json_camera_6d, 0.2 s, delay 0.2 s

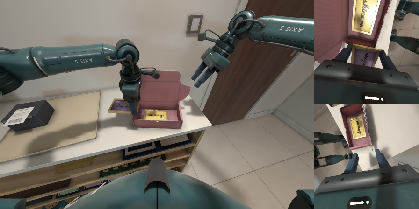R 161 -99 452, -45 66 60, 5 -66 75, 50. L -88 0 458, -1 72 70, -4 70 -72, 79. Base. Head 0 43. Camera 432, 0 -73 -68
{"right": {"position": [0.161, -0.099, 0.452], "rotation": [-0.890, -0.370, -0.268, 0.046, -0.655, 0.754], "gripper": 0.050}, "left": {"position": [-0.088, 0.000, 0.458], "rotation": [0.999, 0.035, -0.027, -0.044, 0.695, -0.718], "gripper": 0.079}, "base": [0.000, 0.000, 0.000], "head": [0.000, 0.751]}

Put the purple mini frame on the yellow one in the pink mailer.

{"right": {"position": [0.162, -0.099, 0.452], "rotation": [-0.889, -0.371, -0.268, 0.046, -0.655, 0.754], "gripper": 0.050}, "left": {"position": [0.010, -0.001, 0.482], "rotation": [0.999, 0.033, -0.033, -0.047, 0.699, -0.713], "gripper": 0.066}, "base": [0.000, 0.000, 0.000], "head": [0.002, 0.751]}
